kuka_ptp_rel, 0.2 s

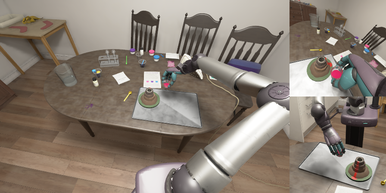R joints 58 54 67 83 -15 48 -28, 600 -36 157, -16 29 -94, 87 50 0, 35, tips 16 21 124, 21 71 126, 3 71 126, -13 65 122, -28 67 109. Torso joints 570. Camera 21 146 694, 66 -5 -75, -7 -100 0

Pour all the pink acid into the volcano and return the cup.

PTP_REL {A1 -4.01, A2 -1.91, A3 -1.47, A4 1.03, A5 -1.30, A6 -3.33, A7 3.22}
GRIP(20.6)
